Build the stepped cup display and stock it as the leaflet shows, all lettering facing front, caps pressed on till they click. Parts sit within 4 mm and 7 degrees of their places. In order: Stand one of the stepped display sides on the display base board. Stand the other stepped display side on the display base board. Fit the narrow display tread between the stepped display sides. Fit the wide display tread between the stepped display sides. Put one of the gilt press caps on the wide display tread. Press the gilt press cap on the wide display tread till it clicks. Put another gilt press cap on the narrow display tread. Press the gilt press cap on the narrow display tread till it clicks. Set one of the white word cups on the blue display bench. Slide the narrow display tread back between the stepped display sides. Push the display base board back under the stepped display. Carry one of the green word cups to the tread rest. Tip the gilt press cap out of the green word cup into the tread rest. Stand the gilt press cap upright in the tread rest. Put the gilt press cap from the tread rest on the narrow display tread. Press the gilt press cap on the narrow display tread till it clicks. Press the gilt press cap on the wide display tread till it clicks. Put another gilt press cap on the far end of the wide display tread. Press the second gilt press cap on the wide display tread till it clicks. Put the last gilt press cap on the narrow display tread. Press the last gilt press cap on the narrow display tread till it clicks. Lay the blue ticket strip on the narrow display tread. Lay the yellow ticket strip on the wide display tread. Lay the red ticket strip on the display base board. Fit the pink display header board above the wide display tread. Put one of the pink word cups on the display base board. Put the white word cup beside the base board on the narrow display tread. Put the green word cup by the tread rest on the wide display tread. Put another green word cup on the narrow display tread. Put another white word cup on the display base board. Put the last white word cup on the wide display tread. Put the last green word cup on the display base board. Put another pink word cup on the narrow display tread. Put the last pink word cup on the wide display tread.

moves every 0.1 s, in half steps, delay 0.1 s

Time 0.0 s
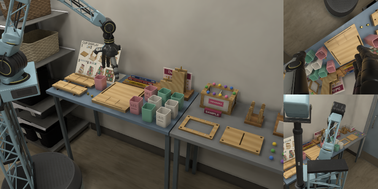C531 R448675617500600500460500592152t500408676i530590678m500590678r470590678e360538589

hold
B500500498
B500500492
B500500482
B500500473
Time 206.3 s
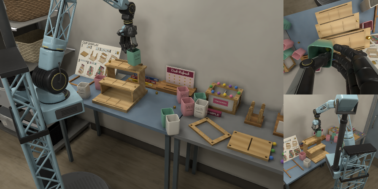C531 R471663671502600499434502575000t500491675i530516677m500513679r470513676e410538590

R403490556498526500500t500520490m500474488r500495498
R403490556498526500500
R403490558500526500500
R403490558500526500500
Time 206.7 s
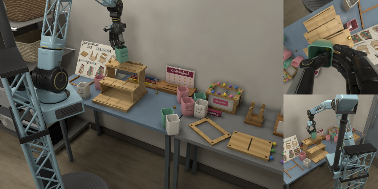C531 R450661683502600498449503586000t500491675i530516677m500513679r470513676e402538594

R403490556500526500500
R403490556500526500500
R403490558500526500500
R403490556500526502500
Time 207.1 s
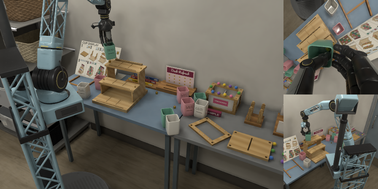C531 R430659695502600497467503594000t500491675i530516677m500513679r470513676e395539599

R403490556500526502500
R403490556500526500500e458516534
R403492556498526500500
R401492558498526500500
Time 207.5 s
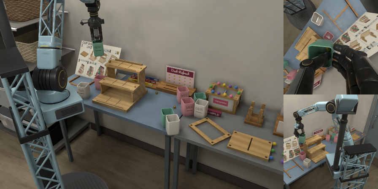C531 R412658705501600496483504599000t500491675i530516677m500513679r470513676e389541604

R405496556500526500500
R405502556500526500500
R403512554500526502500t500520489i500499500m500473487
R405522556500526502500
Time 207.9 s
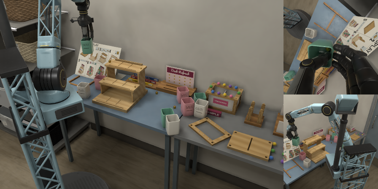C531 R391658717500600495503505600000t500491675i530516677m500513679r470513676e381546612

R412538551500526500500
R418552548500526500500
R427568542500526500500
R437580537500526502500e461548550
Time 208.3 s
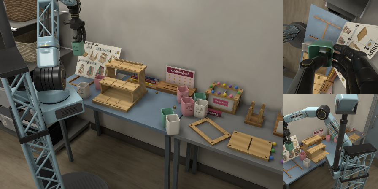C531 R371669729499600495524505597000t500491675i530516677m500513679r470512676e371557626

R451592527500526502500
R464600519502526502500
R480604513502526500500
R489600508500524500500
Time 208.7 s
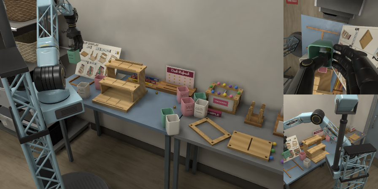C531 R363687734498600495540505591000t500491675i530516677m500513679r470512676e366565633

R494580503500516502500
R500562500502510502500
R502564498
R500578498500502500500
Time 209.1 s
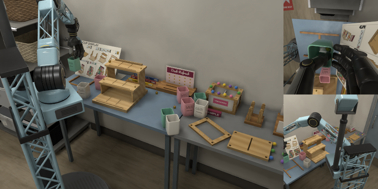C531 R362706734497600496550505586000t500491675i530516677m500513679r470512675e364574641

R500578498
R502564500
R502544498i500499500m500472486
R500534498
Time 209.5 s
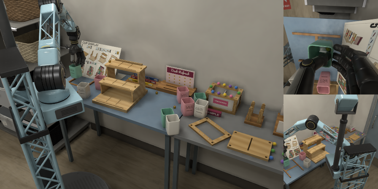C531 R362720734497600495551506586000t500491675i530516677m500513679r470512675e363582646

R500522500
R502512498
R502506498
hold
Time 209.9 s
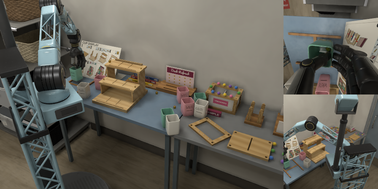C531 R362724735497600495551506586000t500491675i530516677m500513679r470512675e364584647

R500500500
hold
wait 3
R499496496
hold
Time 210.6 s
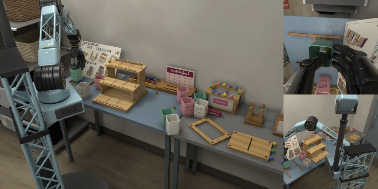C531 R362724735497600495551506586000t500491675i530516677m500513679r470512675e363584648

hold
hold
R502504500
R502512500
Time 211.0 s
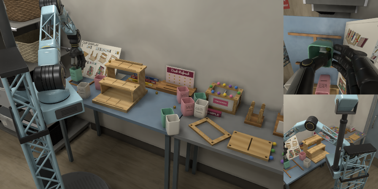C531 R362724734497600495551505586000t500491675i530516677m500513679r470512675e363584647

R500516500t500519490m500472485r500496498
R500516498
R500512498
R502508498
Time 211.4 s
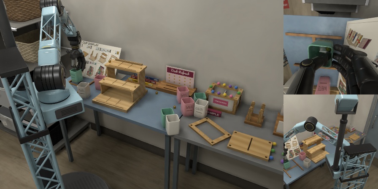C531 R362728734497600495551506586000t500491675i530516677m500512678r470512675e363586649

R500504500e492504501
R500502500
hold
hold
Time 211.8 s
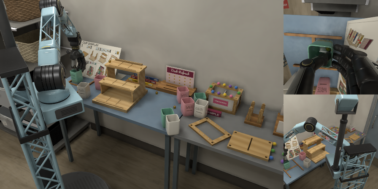C531 R362729734497600495551506586000t500491675i530516677m500512678r470512675e362587649

R500500498
R500500498
R500502500t500515493i500499500m500481491r500497499
R500500500500500500500t500505498i500499500m500492497r500499500
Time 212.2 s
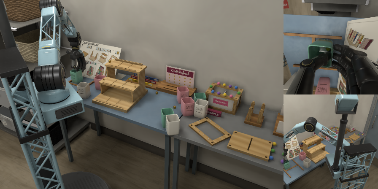C531 R362729734497600495551505586000t500491675i530516677m500512678r470512675e362587649

Rt500499500i500501500m500500501r500501500
Rm500501500
Rt500499500i500502500r500501500
Ri500502500m500500499r500501500
Rt500498499i500504500m500502499r500503500
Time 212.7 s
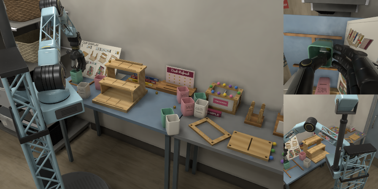C531 R362729734497600495551505586003t500489676i530518677m500515679r470514676e362587649

Rt500490499i500507500m500507499r500508500
Rt500484500i500509501m500511499r500512502
Rt500487501m500507500
Rt500495501i500501501m500501501r500504502
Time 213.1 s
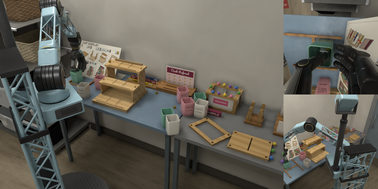C531 R362729734497600495551505586020t500479675i530525678m500522678r470523677e362587649

R500484498t500496500i500503500m500501500r500504501
R500462498t500494500i500506500m500505500r500506500
R499452494505500505500t500491500i500509500m500509500r500510500
R499456490510500511500t500489500i500511500m500511500r500512500
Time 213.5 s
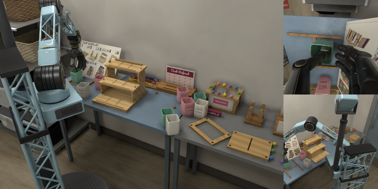C531 R362725734497600496551505586030t500472676i530530678m500526678r470529678e363585648

R500462486512500516500t500488500i500511500m500511500r500512500
R500464484515502520500t500488500i500512500m500512500r500512500
R500468482517502524500t500488500i500512500m500512500r500512500
R499472480518502526500t500487500i500512500m500512500r500512500
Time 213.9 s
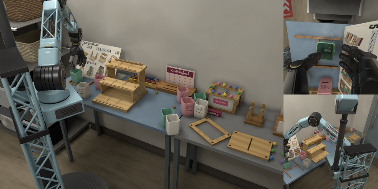C531 R361717731485599506551503586056t500460676i530543678m500539678r470543678e371574642

R500476482518500526500t500487500i500512500m500512500r500512500
R500480484518500526500t500487500i500512500m500512500r500512500
R500486486518500526500t500487500i500512500m500512500r500512500e590484477
R500492488518500528500t500490500m500509500e588496482
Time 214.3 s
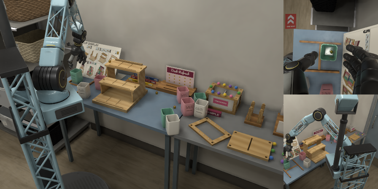C531 R360712728466592520550500586088t500444676i530559679m500555679r470559678e391566634

R501498490516500528500i500504500r500504500e593506487
R503502492516502528500i500500499r500499500e600518492
R505504493516500528500i500498500e606528493
R505508493516500528500i500498500r500498500e610538495
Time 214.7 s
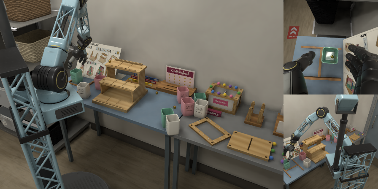C531 R360712726452583529551499586099t500438676i530563678m500560678r470563678e405567633

R503508494516500530500e608546495
R503510494516500530500i500499500r500499500
R503510495514500528500
R506512497513500524500
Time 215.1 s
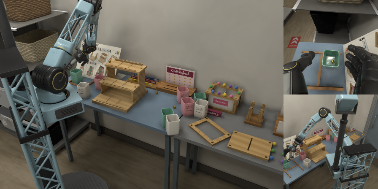C531 R360713725438569537551499586099t500438676i530561678m500560678r470561678e426575631

R502512498511500521500
R502512498508500515500
R502520500505500509500
R500532500
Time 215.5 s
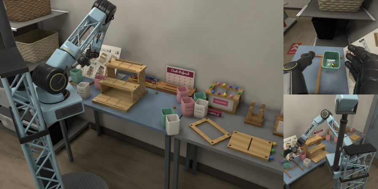C531 R360716725430558541551499586099t500437676i530561678m500560678r470561678e444587630

R500532500
R500522500
hold
hold
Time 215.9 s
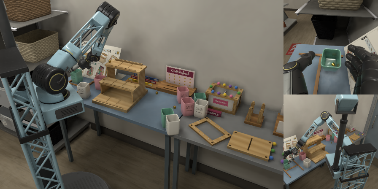C531 R360721725429557542551500586099t500437676i530561678m500560678r470561678e448595631

hold
R496522503500504500500e513526504
R495544505500508500500e527554508
R497554505
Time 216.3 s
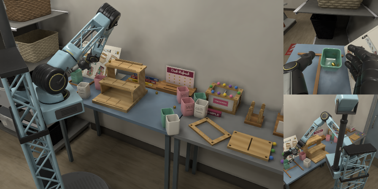C531 R360724725430557543552500585099t500437676i530561678m500560678r470561678e449597631

R500550502
R498546500
R500542500500502500500
R500530500
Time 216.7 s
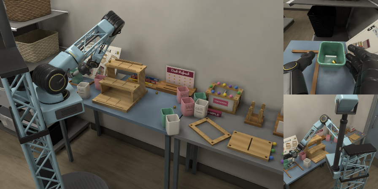C531 R359735726431557544553500585099t500437676i530561678m500560678r470561678e454608634

R500516498
R500506500
hold
hold
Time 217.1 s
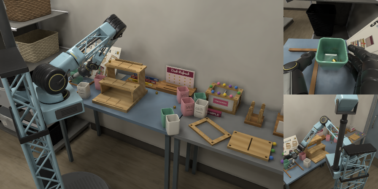C531 R359738726431557545554500584099t500437676i530561678m500560678r470561678e456614634

hold
Rt500503500i500497500m500497500r500497500
Rt500506500i500493500m500494500r500493500
Rt500510500i500490500m500491500r500490500
Rt500510500i500489500m500489500r500489500
Rt500508500i500489500m500489500r500489500
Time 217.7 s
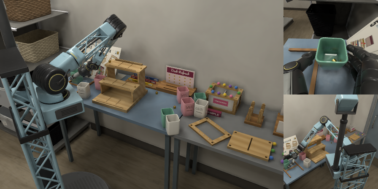C531 R360738726431557545554500584086t500444676i530553678m500554678r470554678e456614634

Rt500506500i500489500m500488500r500488500
Rt500507500i500495500m500495500r500495500
Rt500509500i500495500m500501500r500495500
Rt500501500i500499500m500499500r500499500
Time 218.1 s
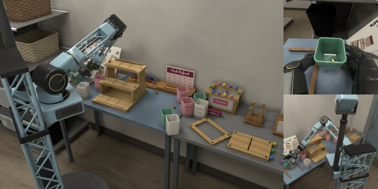C531 R360738726431557545554500584070t500450676i530544678m500543679r470543678e456614634

Rt500509499i500494499m500493499r500494499
Rt500519496i500488498m500487498r500488498
Rt500527494i500485497m500485497r500484497
hold
Rt500527494i500484497m500484497r500484497
Rm500485497
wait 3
Rt500526495i500485498m500486498r500485498
hold
hold
R500490498
R500482498
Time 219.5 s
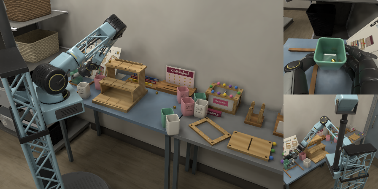C531 R360738726431557545554500584066t500453676i530542678m500542678r470542678e456614634

R500470500
R502464500
R504464499495496493500t500525495i500486498
R506470497490492483500
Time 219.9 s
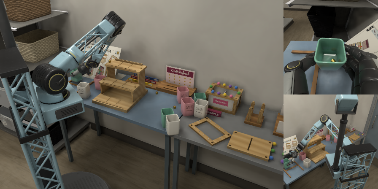C531 R360732726432559543554500584066t500453676i530542678m500542678r470542678e452604634

R506472497484492474500r500486498e376386523
R511480494481496468500e371394516
R517484494481500468500e368410512
R513490494482500470500e366426513
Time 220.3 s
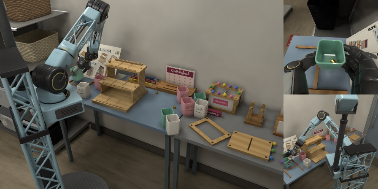C531 R363728724444576533551500586066t500453676i530542678m500542678r470542678e427584637

R511492494482500470500e368440512
R511494494484500470500e370450510
R513494494484500470500e374462507
R511496494483500468500e376474507
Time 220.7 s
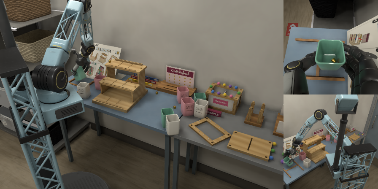C531 R365727723458587525551500586066t500453676i530542678m500542678r470542678e409575639

R511496494481500468500e379482505
R511498494481500466500e382492506
R513498494481500464500e386500506
R513500494481500464500e392510509
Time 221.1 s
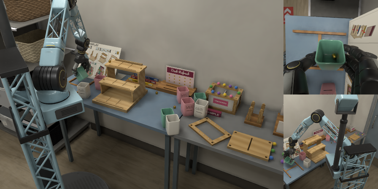C531 R368727722478597513551500586066t500453676i530542678m500542678r470542678e386572640

R515500494481500464500e392518509
R515502494481498464500
R513506492479498463500
R513510492479500463500
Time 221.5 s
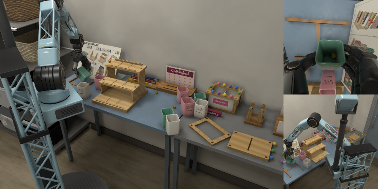C531 R372728720504600497551500586066t500453676i530542678m500542678r470542678e361577642

R513512494481500464500
R513514494481500464500
R513518494481500464500
R507522495481498468500
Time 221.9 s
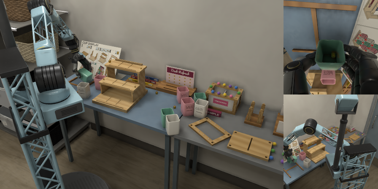C531 R375730718525596485551500586066t500453676i530542678m500542678r470542678e348585644

R504522497484498474500
R502518498489500479500
R500514500492500485500
R500510500
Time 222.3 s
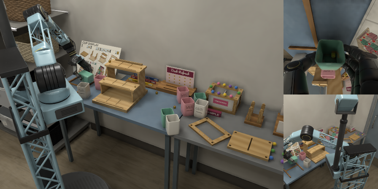C531 R377735718540588476551500586066t500453676i530542678m500542678r470542678e337597648

R500504500497498496500
R500500498
R498498498500500498500
hold
